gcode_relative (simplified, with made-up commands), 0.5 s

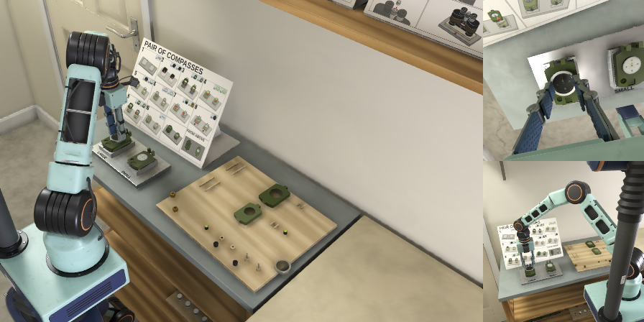R 402 406 79, 0 0 -100, 3 -100 0, 38. Base. Camera -271 -859 1147, 53 54 -65, 72 -69 2

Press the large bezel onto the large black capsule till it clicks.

G91 G1 X0.2 Y-0.9 Z-9.6 A0.0 B0.0 C0.0 S37.9
